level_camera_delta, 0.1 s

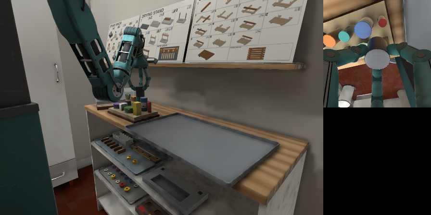R -109 128 886, 2 100 1, -7 2 -100, 36, tips 0 -26 152, 23 13 152, -22 13 152. Camera 287, 0 25 97, 100 1 0

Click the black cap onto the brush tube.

R471496548501489500485t500524488i469482481m530483481
